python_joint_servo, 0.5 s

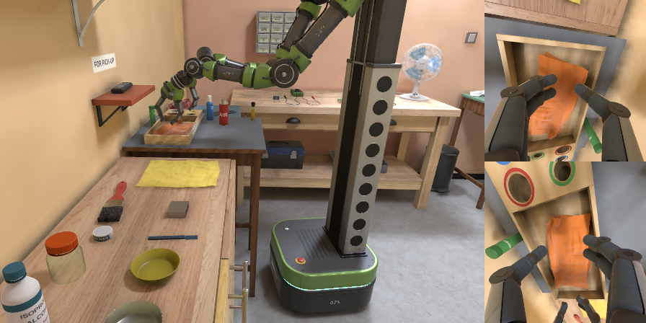R joints -12 20 86 154 63 33, 681 -145 951, 16 -5 -99, -94 30 -17, 54, tips 0 -36 145, 12 34 147, -12 34 147. L joints -18 30 67 -14 -45 -162, 737 28 931, 23 -3 -97, 97 -10 23, 26, tips 0 22 145, 12 -21 147, -12 -21 147. Torso joints 699. Base. Camera 596 1343 1280, -12 -92 -38, -99 12 2
right.servo_j([-0.216, 0.356, 1.496, 2.696, 1.095, 0.580])
right.gripper.move(0.054)
right.move_thumb(0.000, -0.036, 0.145)
right.move_index(0.012, 0.034, 0.147)
right.move_middle(-0.012, 0.034, 0.147)
left.servo_j([-0.323, 0.519, 1.165, -0.243, -0.778, -2.834])
left.gripper.move(0.026)
left.move_thumb(0.000, 0.022, 0.145)
left.move_index(0.012, -0.021, 0.147)
left.move_middle(-0.012, -0.021, 0.147)
torso.move(0.699)
base.move(0.000, 0.000, 0.000)

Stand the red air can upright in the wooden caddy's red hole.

right.servo_j([-0.184, 0.164, 1.960, 2.728, 1.476, 0.533])
right.gripper.move(0.066)
right.move_thumb(0.000, -0.042, 0.145)
right.move_index(0.012, 0.041, 0.147)
right.move_middle(-0.012, 0.041, 0.147)
left.servo_j([-0.347, 0.252, 1.666, -0.308, -1.164, -2.721])
left.gripper.move(0.060)
left.move_thumb(0.000, 0.039, 0.145)
left.move_index(0.012, -0.038, 0.147)
left.move_middle(-0.012, -0.038, 0.147)
